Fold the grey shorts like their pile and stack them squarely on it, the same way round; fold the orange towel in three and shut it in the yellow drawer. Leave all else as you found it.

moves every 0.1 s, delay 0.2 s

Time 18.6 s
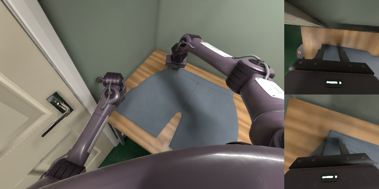C557 R550666408508592538598500480045e579579317 L467666343490599507556500583045e446618253 E486557

R500501499
R500501499 L499501499
R500501499
L499501500
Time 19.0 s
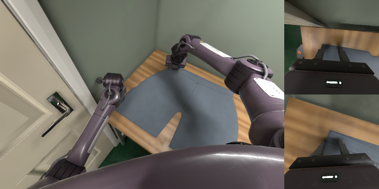C557 R550666408508592538598500480045e578579317 L467667343490599507556500583045e446618253 E486557

L499502499
hold
R500502500 L499502499
hold
hold
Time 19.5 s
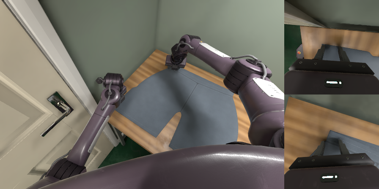C557 R550667409508592538598500480045e578579318 L467667343490599507556500583045e447618253 E486557

R500501499
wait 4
R500502499
L499503499
R500501499500500500495 L499503499500500500495
L499502499
hold
hold
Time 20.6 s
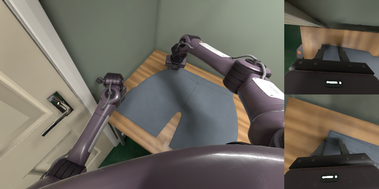C557 R550667409508592538598500480045e577579318 L467667344490599507556500583045e447618254 E486557

R499502499
hold
R499501499500500501496 L499503499500500500496
R499502499
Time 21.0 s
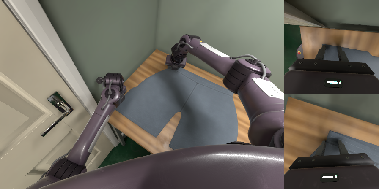C557 R550667409508592538598499480041e577579318 L467667344490599507557500582040e447618254 E486557

R499502499500500500497 L499503499500500500497
hold
R498502499500500500497 L499502498500500500497
hold
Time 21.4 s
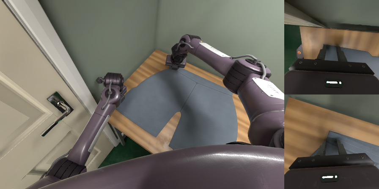C557 R550667410508592538598500480035e577579318 L467667344490599507557500582034e447618254 E486557

L498503498
hold
R499502498500500501495 L499503498500500500495
hold
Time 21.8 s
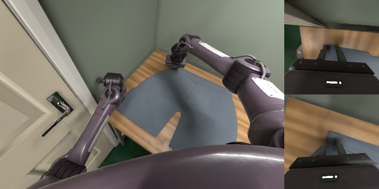C557 R550667409509592538598499480032e577579318 L467667344490599507557500582032e447618254 E486557

hold
hold
R499502499500499500495 L498503498500500500495
hold
hold
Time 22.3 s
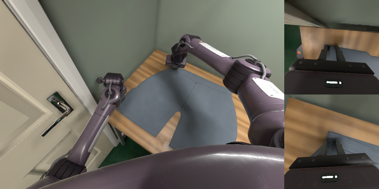C557 R550667409508592538598500480028e577579318 L467667344490599507557500582027e447618254 E486557

hold
R499502499500500500495 L499503499500500500495
hold
hold
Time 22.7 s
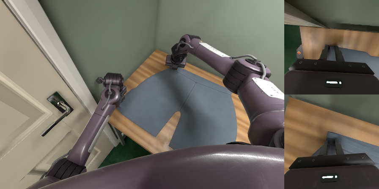C557 R550667410508592538598500480019e577579318 L467667344490599507557500582019e447618254 E486557

hold
R499502498500500501495 L498503498500500500495
hold
L498502498
hold
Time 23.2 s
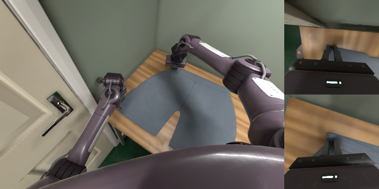C557 R550667410508592538598500480015e577579318 L467667344490599507557500582014e447618254 E486557

R500502498500500500495 L498503498500500500495
hold
hold
hold
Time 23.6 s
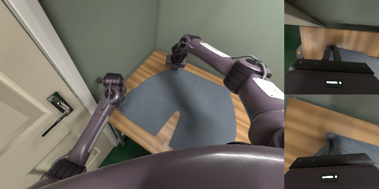C557 R550667409507592538598500480011e578579318 L467667344490599507557499582011e447618253 E486557

R500502499500500500496 L498503498499499500496
hold
hold
hold
hold
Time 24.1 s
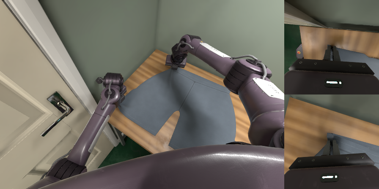C557 R550667410507592538598501480007e578580318 L467667344491599507556500583006e447618254 E486557

hold
hold
R500502498 L498504499
hold
L498503498
hold
R500503499
hold
R500502498
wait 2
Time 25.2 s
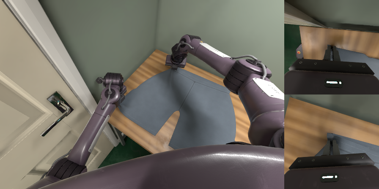C557 R550667410507592539598501480007e578580318 L467667344491599507556500583006e447618254 E486557

hold
L498504498
hold
L498503498
R500503499
hold
R500502498
hold
hold
hold
hold
L498504498
hold
L498503498
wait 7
L498504498
hold
L498503498
R500503499
hold
R500502498
hold
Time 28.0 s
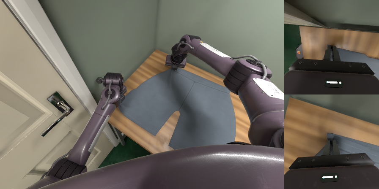C557 R550667410507592539598501480007e578580318 L467667344491599507556500583006e447618254 E486557

hold
L498504498
hold
L498503498
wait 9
L498504498
hold
hold
R500500497 L499498497
R501498496 L500492496501500500500
R501496496500501499500 L502488496
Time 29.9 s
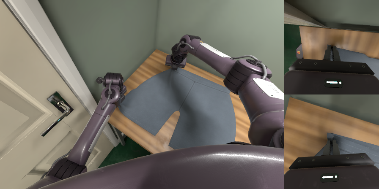C557 R550667409507592539598501480007e578580318 L467667344491599507556500583006e447618254 E486557

R501493495 L503485496501500500500
R501492495 L503484495501500500500
R501493495 L504484495501500500500
R501493496 L505483495501500500500
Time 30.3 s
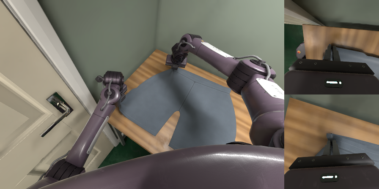C557 R550665408508592538598500480006e580579317 L468662342491599508556498583006e446618252 E486557

R501492497 L505482495
R502492497 L506482495502500500500
R502492496 L507481494503500500500
R502491496500501501500 L508479493503500499500
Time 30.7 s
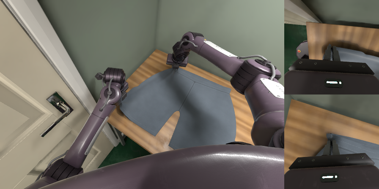C557 R551662407508592538598500480006e582578316 L471654340491599510556497582005e444618252 E486557

R502491496 L508477493503500499500
R502491496 L509477493503500499500
R502490497 L510477492503500499500
R502490497500501501500 L511477491503500499500
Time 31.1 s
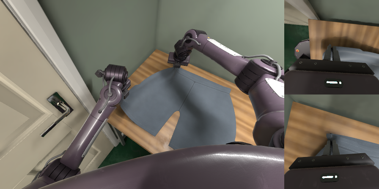C557 R552659405508592538598501479006e585578315 L475645338492598515556492582005e442618253 E486557

R502491496 L511477491503500499500
R502491496 L511479491503500500500
R502491496501500501500 L511480491503500500500
R502492497 L511481492504500499500
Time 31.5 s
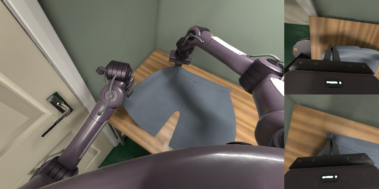C557 R553655405507592538598502478006e587576315 L480635335493598520556487582005e440617254 E486557

R503493496500501501500 L511483492504500498500
R503492496 L511484491503500498500
R502492496500501501500 L511484490503500498500
R502492496 L511484490504499498500
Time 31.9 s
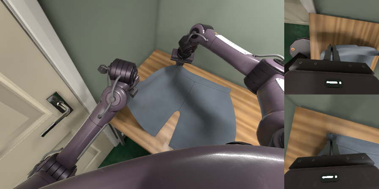C557 R555652404506592538597503477006e590576314 L485627332494597525556482581005e439616256 E486557

R503493496501501501500 L511484491504499498500
R503493496 L511485490503500499500
R502493496500500501500 L512486490503500499500e505499502
R503493496500500501500 L512486490504500498495e510503497
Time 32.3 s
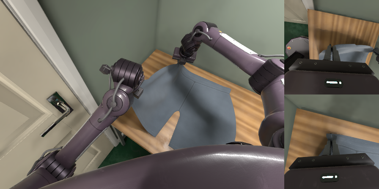C557 R556649402505592539597505476006e593575312 L491620328496595531555476580005e438615258 E486557

R503493496500501501500 L512487489504500498500e514506492
R503494495500501501500 L512488489503500498500e517506490
R503494496501501501500 L511489490503500498500e517505490
R502496497 L506494493e510503494
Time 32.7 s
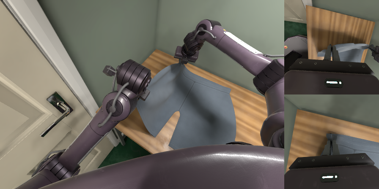C557 R557647401504592539597506476006e595574311 L496615325498593536554471579004e441616257 E486557

L501498497e504501498
Le502500500
hold
hold
